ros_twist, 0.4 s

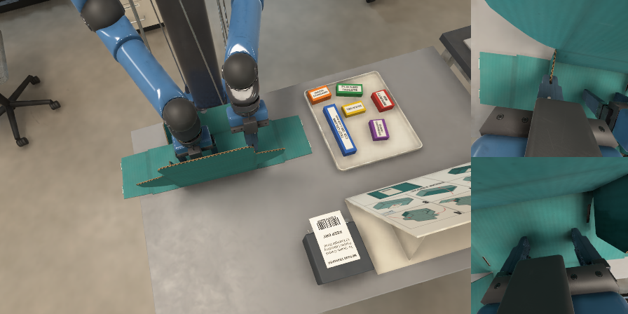R 461 -30 15, 1 0 -100, 6 -100 0, 80. L 486 120 72, 32 0 -95, 1 -100 0, 3. Base. Camera 862 73 805, -43 0 -90, 19 98 -10

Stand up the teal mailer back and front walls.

right_twist: {linear: {x: 0.000, y: 0.000, z: 0.000}, angular: {x: 0.00, y: 0.00, z: 0.00}}
right_gripper: {position: 0.080}
left_twist: {linear: {x: -0.017, y: 0.000, z: -0.016}, angular: {x: 0.00, y: -0.01, z: 0.01}}
left_gripper: {position: 0.005}
cmd_vel: {linear: {x: 0.000, y: 0.000}, angular: {z: 0.000}}
